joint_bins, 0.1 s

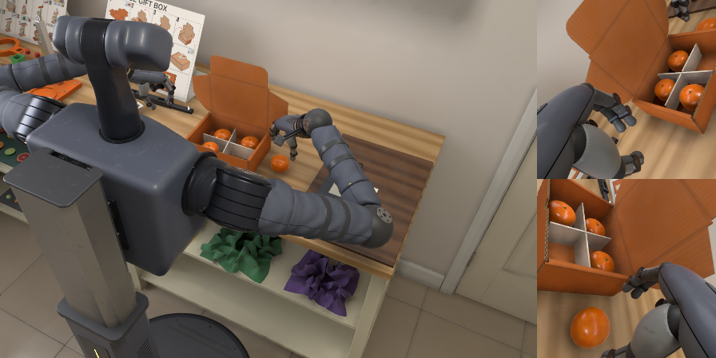R joints 47 44 -52 106 68 -55 -14, 545 -107 892, 16 10 -98, 49 85 17, 75, tips 15 2 125, 24 92 126, 7 92 126, -10 40 66, -21 39 60. L joints 35 78 -34 128 75 -53 11, 462 258 973, 12 -8 -99, -81 57 -14, 31, tips 15 -24 124, 24 -70 125, 7 -70 125, -10 -40 66, -21 -39 60. Torso joints 672. Base. Camera -452 -531 1815, 65 31 -70, 45 -89 2

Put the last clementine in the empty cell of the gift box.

122 127 126 126 123 134 127 199 128 128 128 128 128 128 128 128 128 128 128 128 128 128 128 128 128 128 128 128 128 128 81 128 128 128 128 128 128 128 128 128 128 128 128 128 128 128 128 128 128 128
